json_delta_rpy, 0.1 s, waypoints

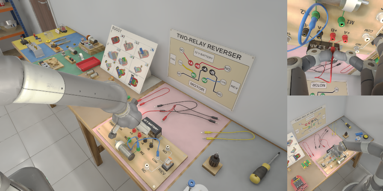R 540 3 933, 39 7 -92, -12 99 2, 1, tips 0 -19 159, 30 95 176, 0 6 161, -30 95 176. Base. Camera 212 -388 1553, 52 54 -66, 70 -72 -3

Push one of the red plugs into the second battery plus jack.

{"arm": {"position": {"x": 0.7, "y": -0.6, "z": -17.5}, "rotation": {"roll": -2.5, "pitch": -0.8, "yaw": 0.1}, "grip": 0.00, "thumb": {"thumb_x": 0.0, "thumb_y": 12.9, "thumb_z": -7.3}, "index": {"index_x": 0.0, "index_y": -0.1, "index_z": 0.1}, "middle": {"middle_x": 0.0, "middle_y": -19.8, "middle_z": -13.9}, "ring": {"ring_x": 0.0, "ring_y": -0.2, "ring_z": -0.7}}, "base": {"forward": 0.1, "left": 0.0, "turn_left": 0.0}}
